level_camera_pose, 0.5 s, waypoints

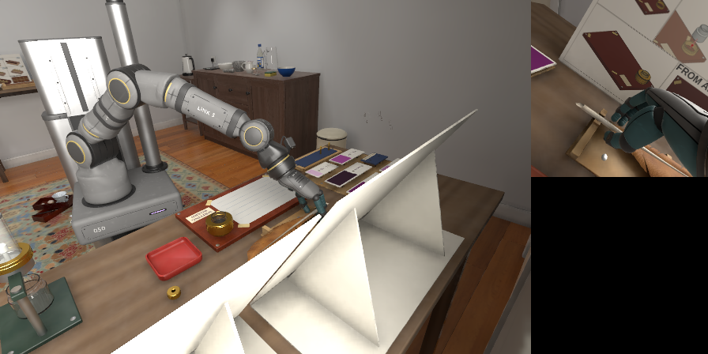R 89 374 550, 19 97 17, 68 0 -73, 18, tips 13 24 103, 18 53 104, 4 56 104. Base. Camera 1144, -2 45 89, 100 5 0
R522593388519597517568500427018t500500500i500500500m500500500 B500500500

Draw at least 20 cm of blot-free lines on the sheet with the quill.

R522593387519597517568500427022t499498501i500504502m500501501
